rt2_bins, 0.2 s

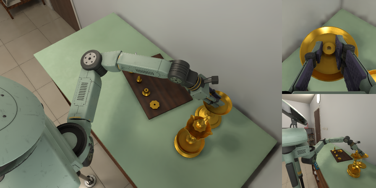R 794 -209 170, 49 -59 -64, -77 -64 0, 25. Base. Camera 278 -312 901, 34 40 -85, 75 -66 -1

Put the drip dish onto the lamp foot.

0 128 128 125 128 128 128 253 128 128 128
